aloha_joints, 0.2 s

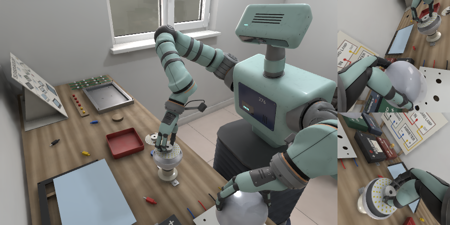R joints 128 49 -98 115 -122 61 -124, 503 18 139, 0 0 -100, 86 51 0, 25, tips 15 21 104, 17 59 105, 4 59 105. L joints 35 83 13 128 121 -103 57, 448 299 193, 0 0 -100, -91 41 0, 81, tips 13 13 102, 18 -89 104, 4 -89 106. Torso joints 144. Base. Camera 696 474 591, -33 -77 -54, -92 39 0
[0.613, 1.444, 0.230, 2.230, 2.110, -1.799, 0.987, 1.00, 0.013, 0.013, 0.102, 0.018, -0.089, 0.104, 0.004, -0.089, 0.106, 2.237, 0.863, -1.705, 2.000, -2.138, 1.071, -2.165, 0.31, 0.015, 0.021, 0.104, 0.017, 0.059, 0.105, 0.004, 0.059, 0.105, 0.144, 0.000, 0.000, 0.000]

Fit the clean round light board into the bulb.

[0.613, 1.444, 0.231, 2.230, 2.111, -1.799, 0.986, 0.92, 0.011, -0.007, 0.105, 0.017, -0.061, 0.107, 0.005, -0.075, 0.106, 2.231, 0.857, -1.708, 2.001, -2.150, 1.069, -2.154, 0.12, 0.015, 0.033, 0.101, 0.017, 0.049, 0.103, 0.004, 0.055, 0.104, 0.144, 0.000, 0.000, 0.000]
